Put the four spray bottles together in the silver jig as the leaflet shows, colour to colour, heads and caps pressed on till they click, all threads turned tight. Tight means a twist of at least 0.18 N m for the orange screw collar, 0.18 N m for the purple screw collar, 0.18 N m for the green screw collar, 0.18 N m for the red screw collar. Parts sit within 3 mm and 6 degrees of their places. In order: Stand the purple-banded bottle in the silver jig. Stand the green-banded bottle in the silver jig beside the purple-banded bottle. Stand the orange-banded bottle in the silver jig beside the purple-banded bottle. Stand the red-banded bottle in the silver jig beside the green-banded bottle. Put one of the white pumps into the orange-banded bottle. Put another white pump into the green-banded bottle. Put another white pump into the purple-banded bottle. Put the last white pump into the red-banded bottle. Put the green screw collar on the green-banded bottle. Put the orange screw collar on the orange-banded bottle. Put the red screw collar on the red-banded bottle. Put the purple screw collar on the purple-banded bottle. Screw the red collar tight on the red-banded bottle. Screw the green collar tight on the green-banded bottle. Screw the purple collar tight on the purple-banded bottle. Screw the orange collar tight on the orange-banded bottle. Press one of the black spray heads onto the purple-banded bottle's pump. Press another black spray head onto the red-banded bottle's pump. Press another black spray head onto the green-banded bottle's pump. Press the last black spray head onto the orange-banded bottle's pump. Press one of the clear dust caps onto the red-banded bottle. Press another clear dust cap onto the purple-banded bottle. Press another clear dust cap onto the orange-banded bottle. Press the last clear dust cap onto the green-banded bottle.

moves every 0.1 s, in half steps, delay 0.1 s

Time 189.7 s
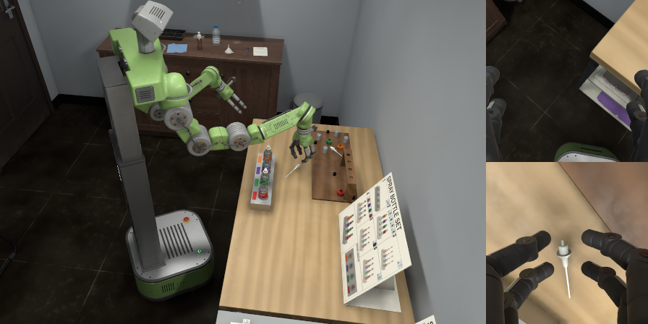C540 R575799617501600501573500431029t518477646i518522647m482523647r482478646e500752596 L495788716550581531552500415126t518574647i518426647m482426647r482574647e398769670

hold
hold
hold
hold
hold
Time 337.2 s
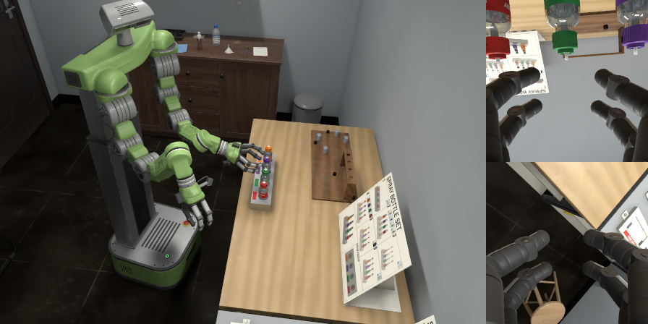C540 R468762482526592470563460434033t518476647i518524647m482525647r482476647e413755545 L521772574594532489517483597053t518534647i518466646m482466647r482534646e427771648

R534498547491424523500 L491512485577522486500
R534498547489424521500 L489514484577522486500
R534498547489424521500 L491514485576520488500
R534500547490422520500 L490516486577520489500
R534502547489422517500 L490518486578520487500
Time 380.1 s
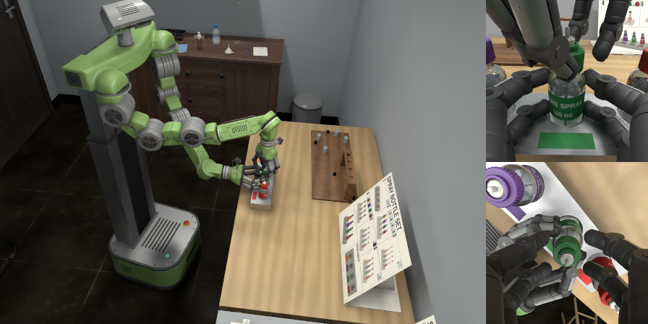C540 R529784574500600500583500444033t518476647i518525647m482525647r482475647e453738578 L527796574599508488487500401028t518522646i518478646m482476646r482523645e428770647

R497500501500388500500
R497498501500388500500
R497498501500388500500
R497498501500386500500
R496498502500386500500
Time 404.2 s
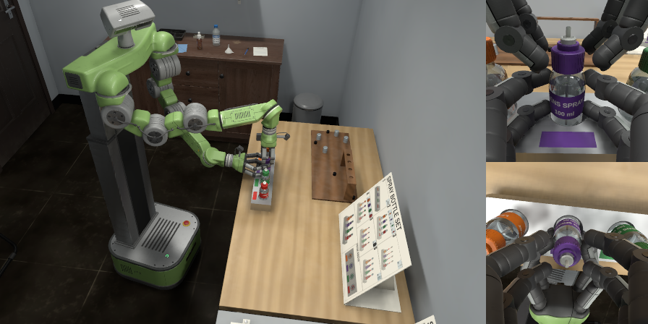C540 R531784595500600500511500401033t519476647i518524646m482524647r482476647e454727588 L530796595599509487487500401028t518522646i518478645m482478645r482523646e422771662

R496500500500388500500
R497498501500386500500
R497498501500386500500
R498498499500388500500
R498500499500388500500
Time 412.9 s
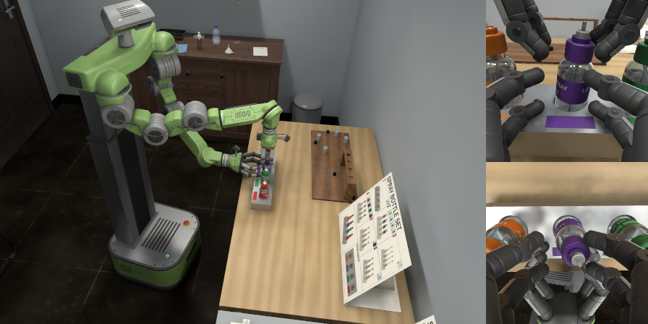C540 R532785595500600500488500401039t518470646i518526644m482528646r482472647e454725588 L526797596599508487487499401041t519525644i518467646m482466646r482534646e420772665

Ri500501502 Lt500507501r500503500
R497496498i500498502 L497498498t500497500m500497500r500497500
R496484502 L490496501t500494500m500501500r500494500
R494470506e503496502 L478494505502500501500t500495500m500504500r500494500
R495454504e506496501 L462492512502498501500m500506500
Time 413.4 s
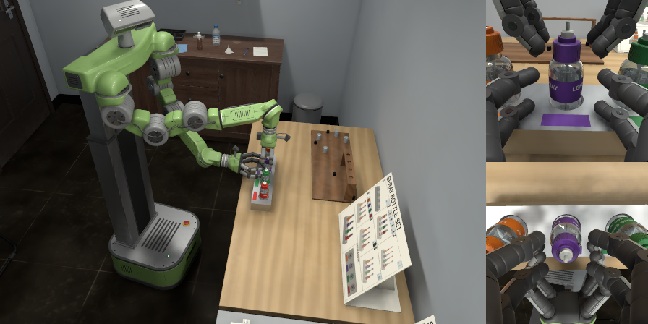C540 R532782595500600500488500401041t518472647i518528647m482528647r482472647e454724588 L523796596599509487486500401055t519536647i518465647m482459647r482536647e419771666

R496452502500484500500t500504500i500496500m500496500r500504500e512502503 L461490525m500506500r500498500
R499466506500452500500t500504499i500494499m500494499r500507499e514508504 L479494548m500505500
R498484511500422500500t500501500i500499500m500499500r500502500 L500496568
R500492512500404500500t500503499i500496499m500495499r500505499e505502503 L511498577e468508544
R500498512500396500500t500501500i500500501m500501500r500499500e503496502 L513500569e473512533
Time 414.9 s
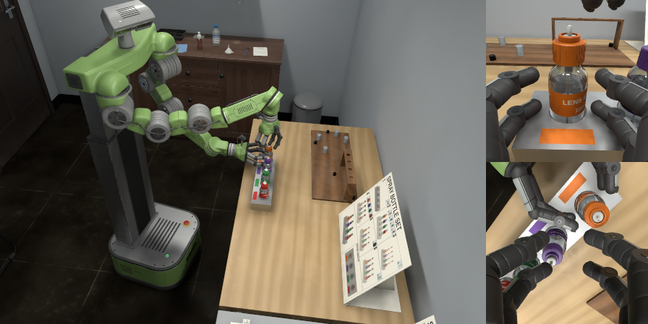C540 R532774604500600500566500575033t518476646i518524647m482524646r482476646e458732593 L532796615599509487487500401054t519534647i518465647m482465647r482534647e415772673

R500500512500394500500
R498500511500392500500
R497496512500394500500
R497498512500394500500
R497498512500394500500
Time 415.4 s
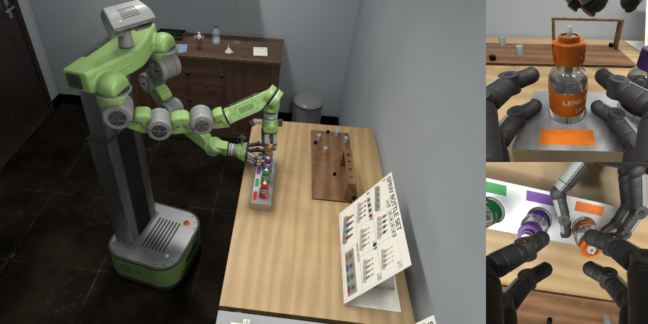C540 R533774607500600500471500596033t518476646i518524647m482524646r482476646e460734595 L532796615599509487487500401054t519534647i518465647m482465647r482534647e415772673

R497498512500394500500
R498498511500394500500
R498498511500394500500
R497498512501392498500
R497498512501392498500
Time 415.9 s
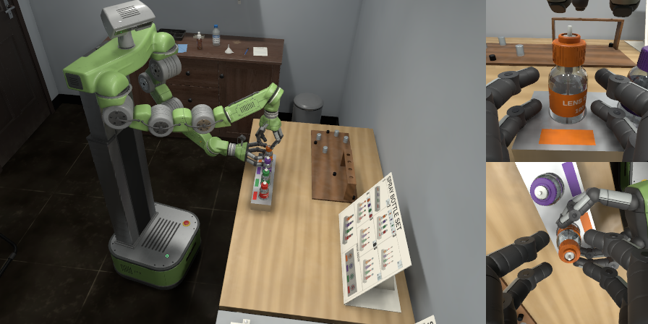C540 R533775611500600500403500526033t518476646i518524647m482524646r482476646e461735597 L532796615599509487487500401054t519534647i518465647m482465647r482534647e415772673

R497498512500394500500
R498498511500396500500
R498498511500402500500
R498498511501418498500
R497498505501444498500
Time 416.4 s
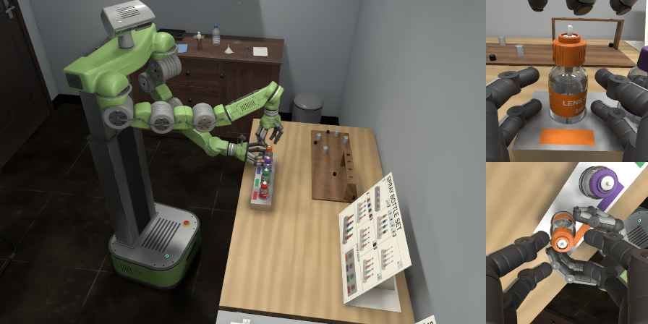C540 R534775614500600500421500439033t518476646i518524647m482524646r482476646e461734599 L532796615599509487487500401054t519534647i518465647m482465647r482534647e415772673

R497498501500466500500 Lt500495500i500505500m500505500r500495500
hold
Lt500495500i500505500m500506500r500495500
Lt500495500i500505500m500506500r500494500
Lt500495500i500505500m500506500r500494500
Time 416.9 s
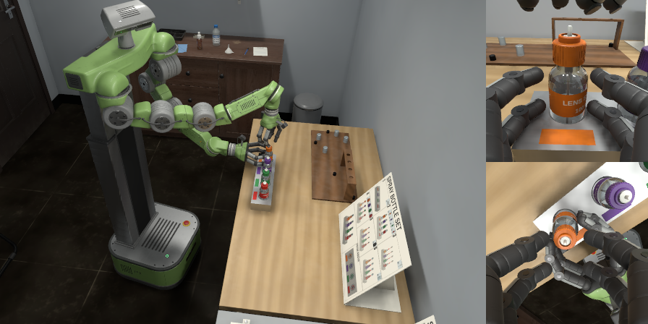C540 R534775615500600500431500428033t518476646i518524647m482524646r482476646e461733599 L532796615599509487487500401042t519528647i518470647m482471647r482529647e415772673

Lt500495500i500505500m500506500r500494500
Lt500495500i500505500m500506500r500499500
Lt500499500i500505500m500501500
R496498500 Lt500494498i500508498m500509497r500490497
Lt500487495i500517494m500519493r500479493
Lt500480492i500526489m500528488r500471488
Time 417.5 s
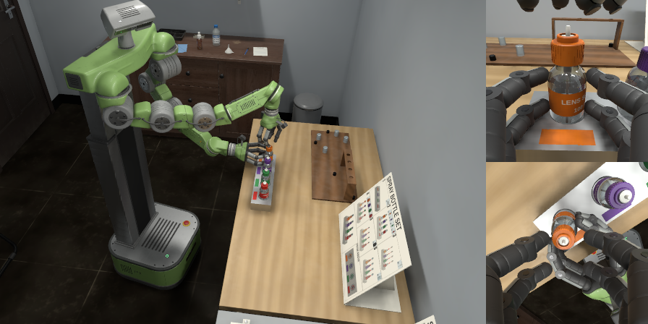C540 R534775615500600500431500428033t518476646i518524647m482524646r482476646e461733599 L532796615599509487487500401033t519524647i518475647m482476647r482525647e415772673

Lr500472489
hold
Lt500484494
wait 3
R499510502500504500500
R501522503500508500500
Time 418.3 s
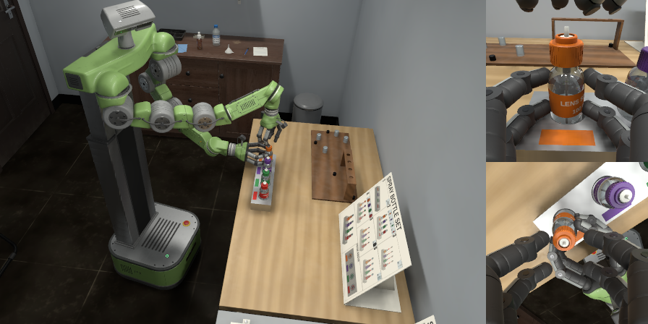C540 R534775615500600500430500429033t518476646i518524647m482524646r482476646e461733599 L532796615599509487487500401029t519522645i518477646m482477646r482523646e415772673

R500530500500508500500
R498530499
R497526498
R497518501t500502500i500496499m500498500r500502500
R496510500t500507500i500490499m500492500r500508500
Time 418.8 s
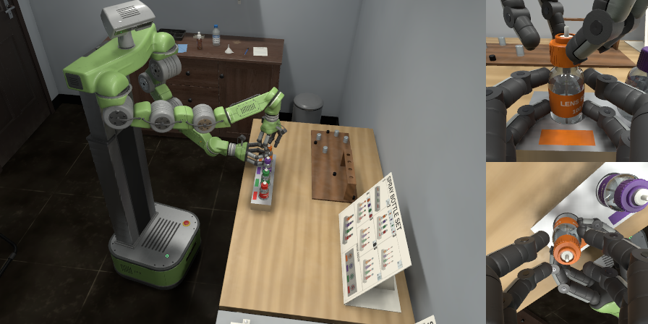C540 R535783615499600500428499431031t518476646i518524647m482524646r482476646e461736599 L532796615599509487487500401029t519522645i518477646m482477646r482523646e415772673

Rt500511500i500487499m500489500r500512500
R497498498t500511500i500489500m500489500r500512500
Rt500503499i500494498m500494498r500506498
Rt500514494i500478490m500478490r500522490
Rt500522488i500467480m500467481r500533480
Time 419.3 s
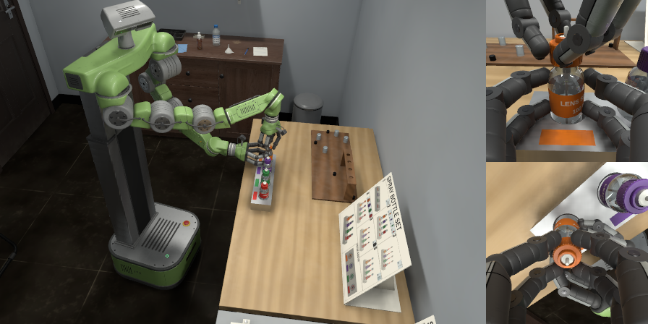C540 R535784615499600500428499431004t518489645i518509645m482510644r482490645e461736599 L532796615599509487487500401029t519521645i518477646m482477646r482523646e415772673

Rt500525485i500465476m500465477r500535476
R497496501501508498500t500522487i500466477r500534477
R497496501501548498500m500469479
R496496500500592500500t499513493i500466477 L494500499500500500500
R496496500500614500500t499510495i500469480m500473483r500531480
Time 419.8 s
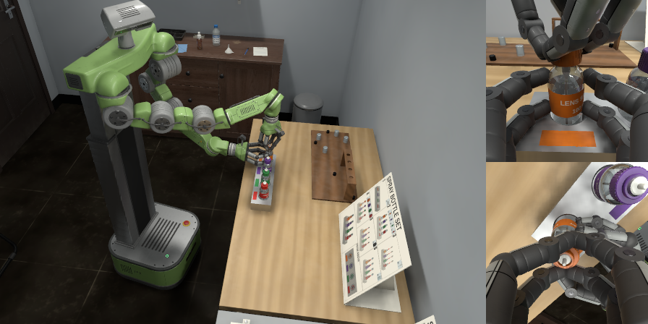C540 R535784615500600500408500460000t520502639i518507645m482503642r482493644e461737599 L533796615599509487487500401028t519521645i518477646m482477646r482523646e415772673

R496496500500618500500t499508496i500471482m500478486r500528483 L496500500
R497498498500618500500t498506498i500475485m500481489r500521488
R497498498500618500500t498504499i500480489m500484492r500517491
R498498496500618500500t499501501i500483491m500487495r500514493
R498500496500618500500t499499502i500487494m500490497r500511495
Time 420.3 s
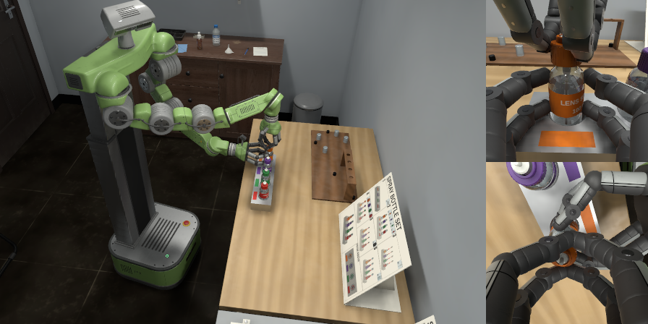C540 R535784616500600500417500555000t520501641i518506645m482505643r482495644e460736599 L533796615599509487487500401028t519522646i518477646m482477646r482523646e415772673

R496500495500620500500t499497502i500492496m500493498r500507497
R496500495500620500500t499496503i500494498m500495499r500506498
R497502493499618502500t499495503i500499499m500497499r500503499
R497502493499618502500t499494503i500501500m500498500r500501499
R494502494499618502500t499495503i500498500r500502500
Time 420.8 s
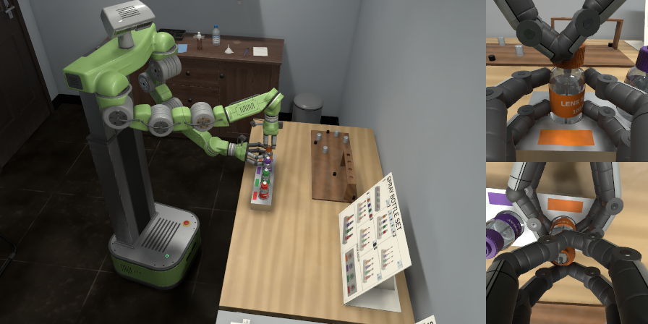C540 R535783616500600500523499597000t520499643i518506645m482507645r482495645e460732599 L532796615599509487487501401028t519522646i518478646m482477646r482523646e415772673

R494502494499618502500t499493503i500501500m500499500r500499500
R494504494500618500500m500500499r500498501
R493504496500618500500t498495502i500499500m500498499r500499500
R493504496499618502500t498495503m500498500r500499501
R494504499499618502500
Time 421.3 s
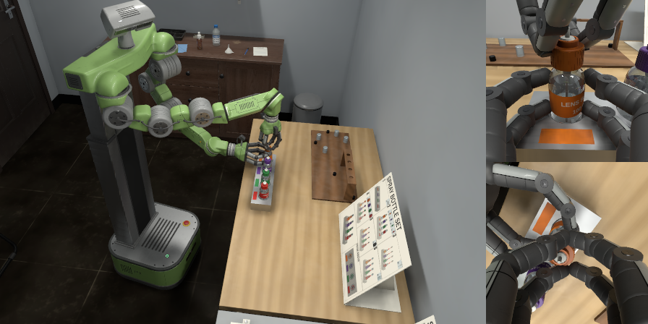C540 R535783615500600500597500523000t520498643i518506646m482509646r482495645e459726599 L532796615599508487487500401028t519521645i518478645m482478646r482523646e415772674

R494504499500618500500i500499500m500498500
R493506500500618500500
R493506500502618501500
R493506500502618501500
R493506503499618502500t498493502i500502499m500500499r500496500
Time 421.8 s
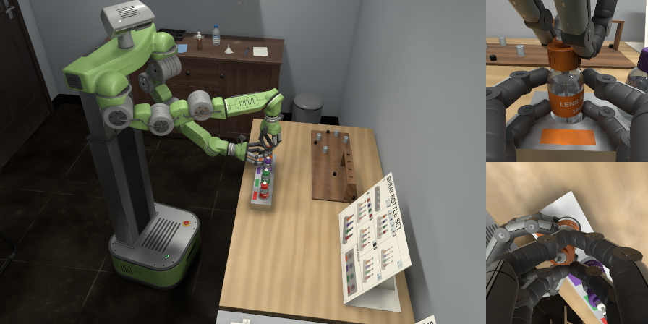C540 R535783615501600500572500431000t520497644i518508647m482509647r482495646e459719599 L532796615599508487487500401028t519520645i518476646m482477646r482523646e415772674

R493506503499618502500t499493502i500501499 Lt499486495i501526490
R493506503500618500500t499490503i500504500m500504500r500492501
R495504504502610501500t499483504i500509500m500510500r500486502
R495504504502572501500t499479504i500513500m500514500r500481502
R497504505500530500500t499479504i500512500r500480502 Li501528489m501527489r501475490
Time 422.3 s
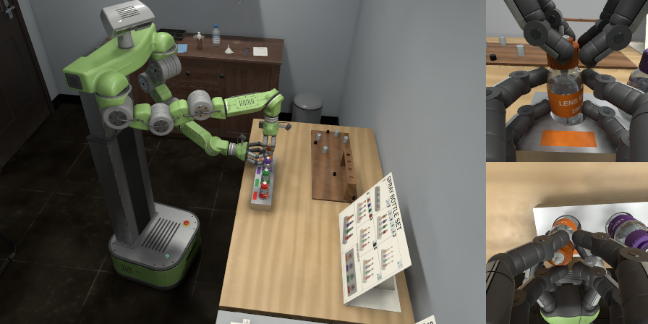C540 R535783614500600500474500403009t520492643i518517647m482517646r482491644e459718599 L533796616599509488488499401028t519519645i518475646m482477646r482522646e415772673

Rt499478504m500507500r500479502
Rt498478504i500503500r500478503 Li501529487m501527489r501475490
Rt498477505r500477504
Rt498476505r500477504 Lt499489496i501529488m501527489r501475490
Rt498476505r500476504
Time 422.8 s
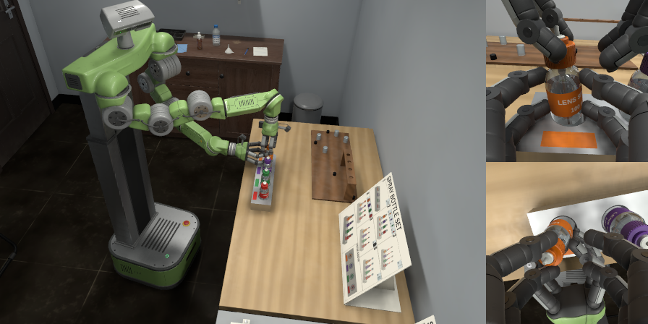C540 R534783613500600499471499404025t520483643i518524647m482524647r482483644e459718598 L533796616599509488488498401028t519518645i518473647m482477646r482522646e415772673

Rt497475506r500475504
Rt497475506r500475504
R499506516503492502500t497475505r500475503e502514504
R498508518503450502500t496475504r500474503 Lt499491497i501530488m501527489r501475491
R498510518502406501500t496475504 Lt499492497i501531488m501527489r501475491
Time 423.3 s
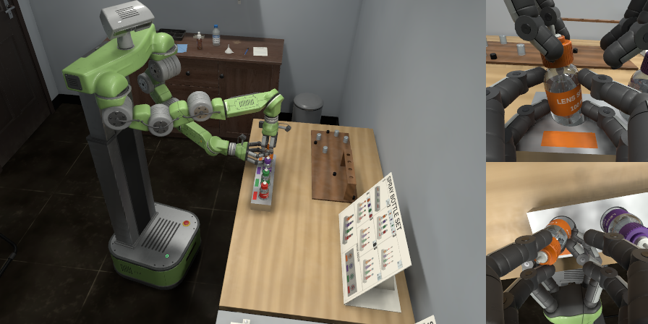C540 R535783613500600499486499401031t520478645i518524647m482524647r482477646e459721598 L533796616599509488488498401028t519516645i518472647m482477646r482522646e415773673

R494512517502384501500t495475504r500477502 Li501531488m501527489r501475491
R495506504500380500500t499503500r500501500 Lt500487495i501529488m501527489r501475490
R497498498500382500500t502517498r500515499 Li501527489m501525490r501474490
R496498495500382500500t503519498r500518499 Li501526489m501524490r501474489
R497500498502382501500
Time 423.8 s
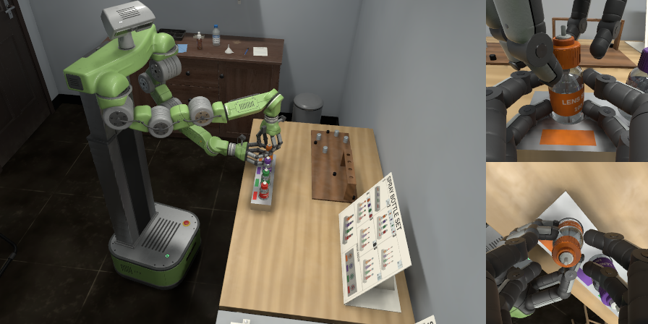C540 R535784615500600500582500443038t518471647i518524647m482524647r482469648e459727599 L532796615599509487487500401028t519521646i518477646m482479646r482523646e415773674

R497500498500382500500r500506499
R496498500500382500500
R496498500500382500500
R497498498500382500500
R497500498500382500500
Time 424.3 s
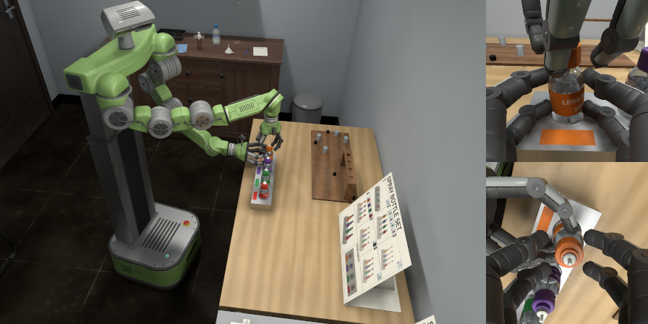C540 R535784615500600500587500549033t519475647i518524647m482524647r482475647e459732599 L532796615599509487487500401028t519521646i518477646m482479646r482523646e415772673

R498500499500382500500
R497500498500382500500
R496498500500382500500
R497498498500382500500
R498498499500382500500
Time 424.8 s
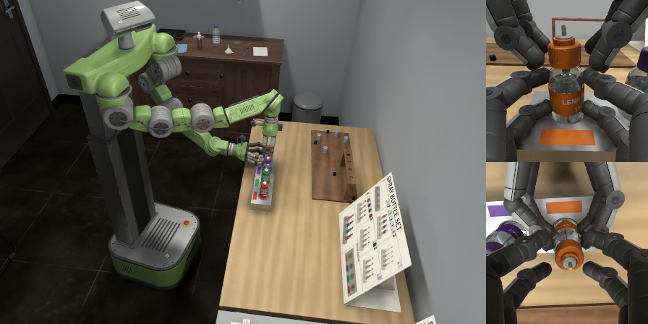C540 R535784615500600500505500600033t519475647i518524647m482524647r482475647e460734599 L532796615599509487487500401028t519521646i518477646m482479646r482523646e415772673

R498498499500382500500
R496498500500382500500
R496498500500382500500
R496500500500382500500
R498498499501382498500t500504500i500497500m500497500r500503500
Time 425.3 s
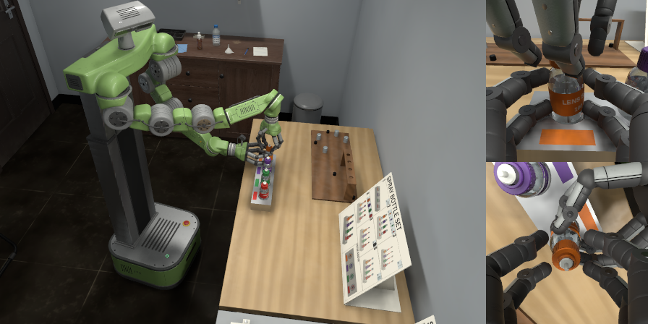C540 R535784615500600500408500538033t519475647i518524647m482524647r482475647e461736599 L532796615599509487487500401028t519521646i518477646m482479646r482523646e415773673

R497498498501382498500t500510500i500491500m500492500r500509500
R497498498500382500500t500513500i500488500m500488500r500512500
R497500498500382500500t500506500i500489500m500488500r500512500
R498498499500390500500t500506500i500494500m500495500r500506500
R497498498500430500500t500502499i500498499m500499499r500502499
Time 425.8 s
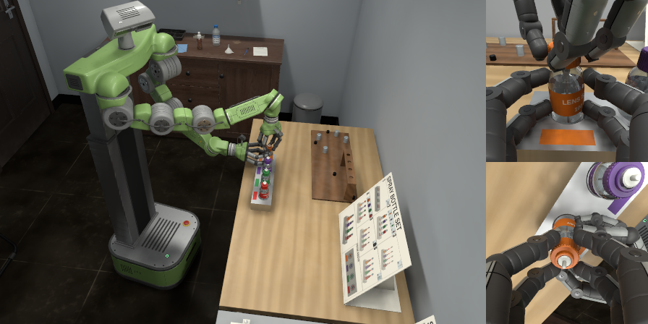C540 R535784615500600500424500435009t519487647i518512647m482512647r482486647e461736599 L532796615599509487487500401028t519521646i518477646m482479646r482523646e415773673

R496498500500472500500t500512495i500486493m500487494r500515493
Rt500519490i500475486m500475486r500527485
R497498498501510498500t499513494i500483492m500483492r500519491 L498500499
R497496498501554498500t499513494i500483491m500484492r500518491
R497496498500596500500t499511495i500485493m500487494r500516493
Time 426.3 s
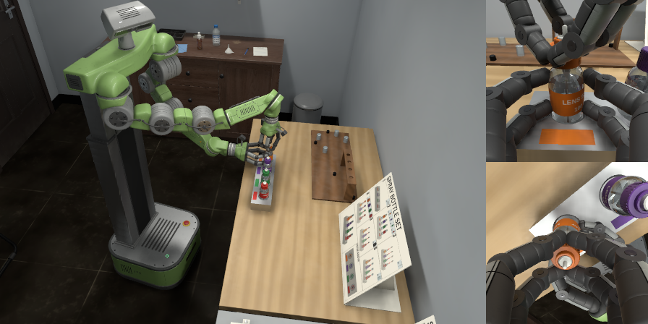C540 R535785615500600500421500439000t519493645i518507644m482506644r482492645e460737599 L532796615599509487487500401028t519521646i518477646m482478646r482523646e415773674

R496496500500614500500t499509496i500487494m500489495r500514494
R496496500500616500500t499510496i500486494m500488495
R497496498500616500500
R497496498500618500500t499509496i500487494m500489495r500513494
R497498498500618500500t499506497i500490496m500491496r500510496
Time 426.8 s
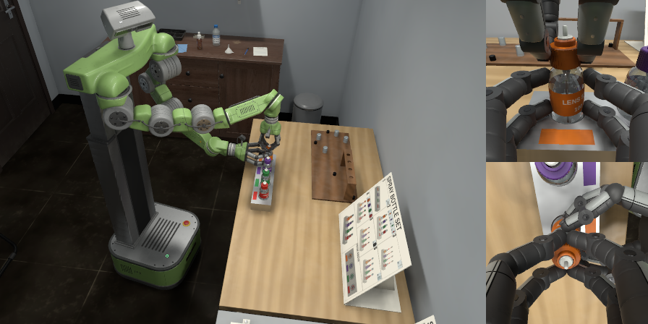C540 R535785615500600500405500531000t519493645i518507645m482507645r482492645e460736599 L532796615599509487487500401028t519521646i518477646m482479646r482523646e415772674

R497498498500618500500t499504498i500493497m500494498r500507497
R497496498500618500500t499502499i500495499m500497499r500505499
R497498498500616500500t499501499i500497499m500498499r500503499
R497498498500616500500i500498499m500499499r500502499
R495498497500618500500t499501500i500498499m500499500r500501500
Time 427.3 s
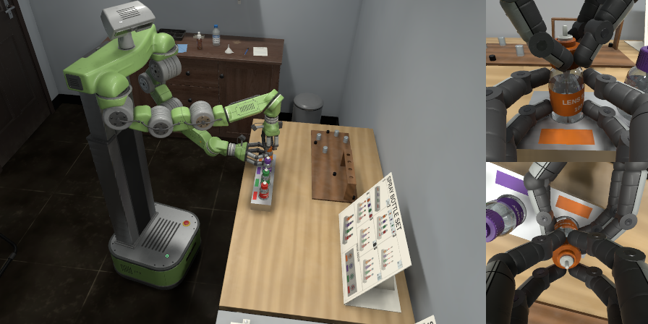C540 R535785615500600500497500600002t519491646i518509646m482509646r482491646e460730599 L532796615599509487487500401028t519521646i518477646m482479646r482523646e415773673

R495498497500618500500
R497498498500616500500t500503499i500494498m500495499r500504499
R496498500500616500500i500495498m500496499r500503499
R496498500500618500500t500502499i500496499m500497499r500502499
R496500500500618500500i500497499m500498500r500501500
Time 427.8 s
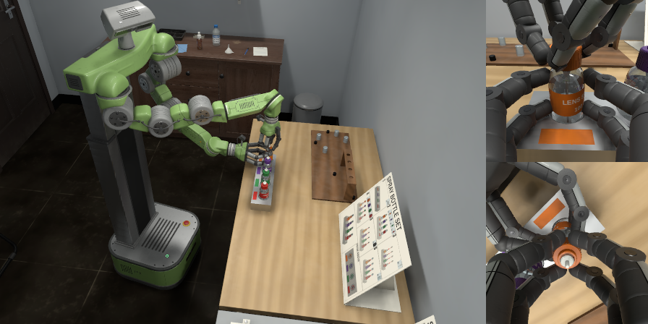C540 R535785615500600499588500547002t519492646i518509646m482509646r482492646e459723599 L532796615599509487487501401028t519521646i518478645m482479646r482523646e415773674

R496498500501616498500i500498499m500499500 Lt499485494i501525490m501524491r501473489
R496498500501616498500r500500501
R497500498502616501500t499501500i500498499m500499500
R497500498502616501500i500498499
R498500499500618500500
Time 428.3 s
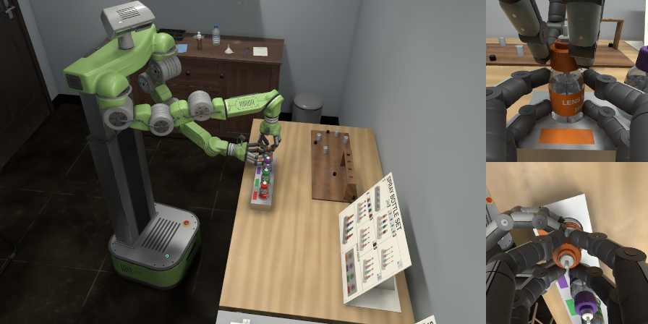C540 R535785615500600500588500453003t519491647i518510647m482510646r482491647e459719599 L532796615599509487487500401028t518521646i518478645m482478646r482523646e415773674

R497500501500618500500t500500499i500499500
R496500500500616500500
R497500498498616499500t500496500i500503500m500503500r500496500
R497500498498610499500t499490500i500510500m500510500r500490500
R497500501501570498500t499486500i500514500m500514500r500486500
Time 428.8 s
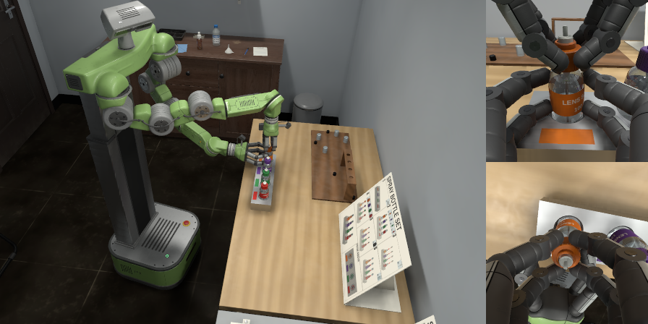C540 R535785615500600500498500400006t519489646i518510646m482510646r482490647e459719599 L532796615599509487487500401028t518521646i518477645m482478646r482523646e415773674

R497498501501528498500t499488500i500513500m500512500r500486500
R497498498500508500500i500507500r500492500
R497498498t500498500
hold
hold
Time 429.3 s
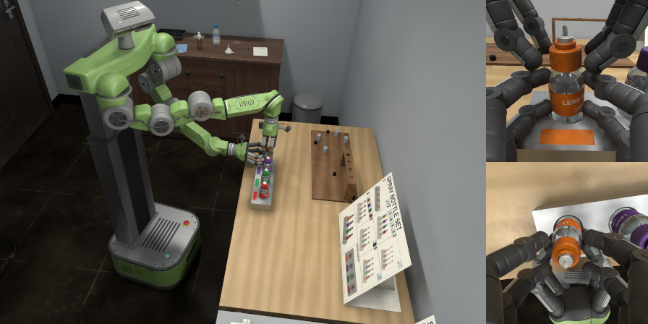C540 R535785615500600500475500403033t518475646i518524647m482524646r482475647e459719599 L532796615599509487487500401028t518521646i518478645m482478646r482523646e415773673

R498498499500452500500
R498498499500404500500
R496500500500388500500
R496500500500386500500
R497498498500386500500
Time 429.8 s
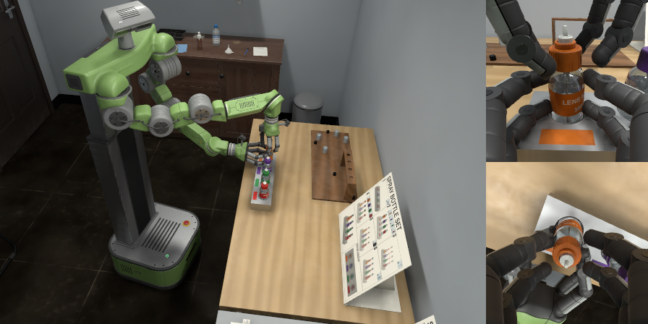C540 R535785615500600499551500414033t518475646i518524647m482524646r482475647e459724599 L532796615599509487487500401028t518521646i518478645m482478646r482523646e415772673

R497498498502388501500
R497500498502388501500
R498498499500386500500
R497498498500388500500
R497498501500388500500
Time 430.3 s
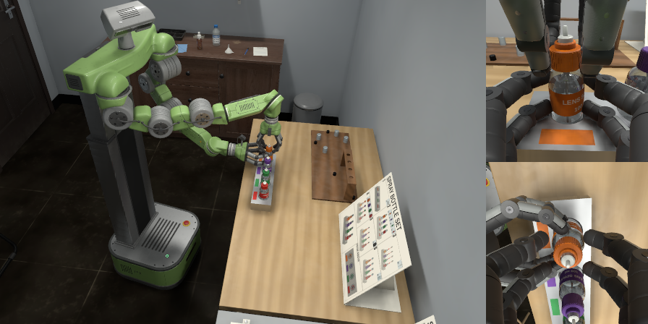C540 R535785615500600500600500493033t518475646i518524647m482524646r482475647e459728599 L532796615599509488487500401028t518521646i518478645m482478646r482523646e415772673

R496500500500386500500
R497498498500386500500
R497500498502388501500
R498498499502388501500
R498498499500388500500
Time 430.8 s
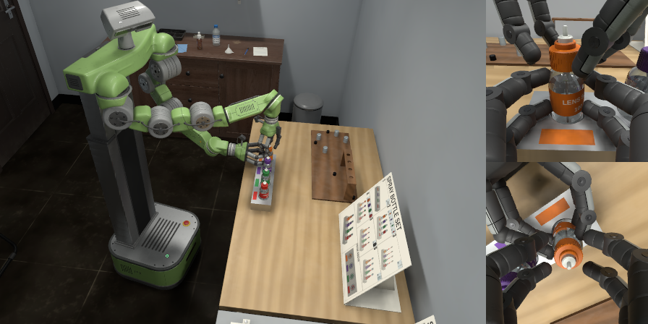C540 R535785615500600500545500589033t518475646i518524647m482524646r482475647e460733599 L532796615599509487487500401028t518521646i518478645m482478646r482523646e415773673

R496498500500388500500
R496500500500388500500
R497498498500386500500
R497498498500386500500
R497498501500386500500
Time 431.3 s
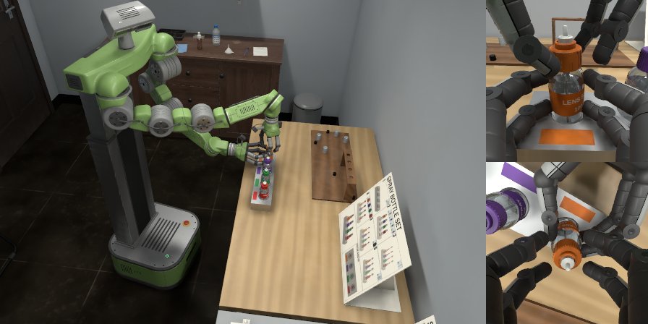C540 R535785615500600500453500588033t518475646i518524647m482524646r482475647e460735599 L532796615599509487487500401028t518521646i518478645m482478646r482523646e415772673

R497498501500388500500
R497498498501388498500t500502500i500497500m500498500r500503500
R497500498501386498500t500508500i500492500m500492500r500509500
R497500498500388500500t500512500i500488500m500489500r500512500
R498498499500388500500t500512500i500489500m500489500r500512500
